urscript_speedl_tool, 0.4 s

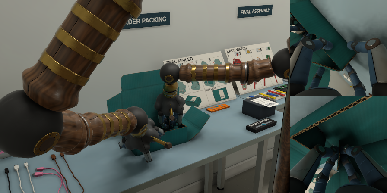R 90 546 1137, 1 94 33, -70 -23 68, 1, tips 0 -9 177, 11 3 178, 0 12 178, -10 0 176. L -28 534 963, 6 67 74, 30 69 -66, 106, tips 0 45 179, 40 5 177, 0 -81 178, -46 -9 179. Base. Camera 590, -1 34 94, 100 4 0

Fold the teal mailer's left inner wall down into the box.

speedl(in_tool([0.000, 0.000, 0.000, 0.00, 0.00, 0.00]), a=5) # right
rq_move(255) # right
set_thumb([0.000, 0.000, 0.000]) # right
set_index([0.000, 0.000, 0.000]) # right
set_middle([0.000, 0.000, 0.000]) # right
set_ring([0.000, 0.000, 0.000]) # right
speedl(in_tool([-0.005, -0.007, 0.005, -0.29, 0.02, 0.08]), a=5) # left
rq_move(138) # left
set_thumb([0.000, -0.015, -0.005]) # left
set_index([-0.018, 0.005, -0.005]) # left
set_middle([0.001, 0.021, 0.002]) # left
set_ring([0.003, 0.020, -0.002]) # left
set_base([0.000, 0.000, -0.002])
